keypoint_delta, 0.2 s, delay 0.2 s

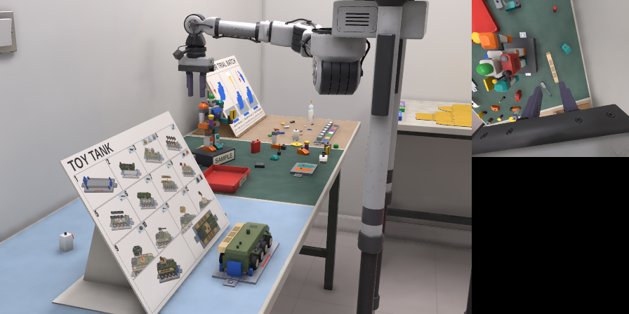R -129 312 1810, 0 100 -1, -91 1 42, 33. Base. Camera 520, 0 28 96, 100 -1 0

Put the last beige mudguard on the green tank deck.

R499607511503501500495500504 B500500500
